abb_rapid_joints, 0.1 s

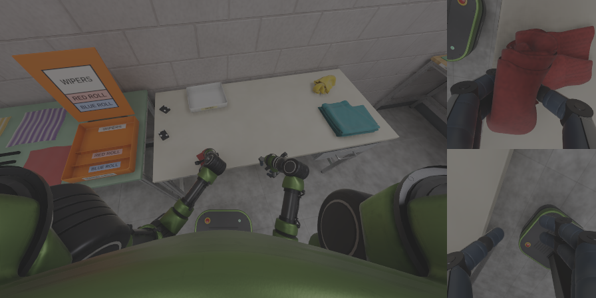R joints 15 -24 129 36 -75 123, 382 -231 882, 14 2 -99, -75 -65 -12, 43, tips 0 -30 145, 12 29 147, -12 29 147. L joints -36 -10 110 -40 -73 -121, 433 71 836, 14 5 -99, 93 34 14, 6, tips 0 11 143, 12 -12 145, -12 -12 145. Torso joints 658. Base. Head 0 62. Camera 96 -1 1645, 47 0 -88, 0 -100 0
T_ROB_R: MoveAbsJ [15.4,-23.5,128.8,36.2,-75.0,122.8], vmax, fine, tool0;
T_ROB_R: g_MoveTo 42.5;
T_ROB_R: Set_thumb [0.0,-30.5,145.2];
T_ROB_R: Set_index [11.5,29.1,146.9];
T_ROB_R: Set_middle [-11.5,29.2,146.8];
T_ROB_L: MoveAbsJ [-35.9,-9.9,110.0,-40.5,-72.9,-121.1], vmax, fine, tool0;
T_ROB_L: g_MoveTo 6.1;
T_ROB_L: Set_thumb [0.0,11.1,142.8];
T_ROB_L: Set_index [11.5,-11.9,144.8];
T_ROB_L: Set_middle [-11.5,-12.2,145.3];
Set_torso [658.2];
Set_base [0.0,0.0,0.0];
Set_head [0.0,62.0];

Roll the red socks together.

T_ROB_R: g_MoveTo 42.0;
T_ROB_R: Set_thumb [0.0,-30.7,145.1];
T_ROB_R: Set_index [11.5,28.6,147.4];
T_ROB_R: Set_middle [-11.5,28.5,146.1];
T_ROB_L: MoveAbsJ [-29.9,-5.9,109.3,-29.3,-79.0,-128.8], vmax, fine, tool0;
T_ROB_L: g_MoveTo 0.0;
T_ROB_L: Set_thumb [0.0,-8.9,131.8];
T_ROB_L: Set_index [11.5,5.1,137.8];
T_ROB_L: Set_middle [-11.5,5.8,137.3];
Set_base [-0.2,0.0,0.0];
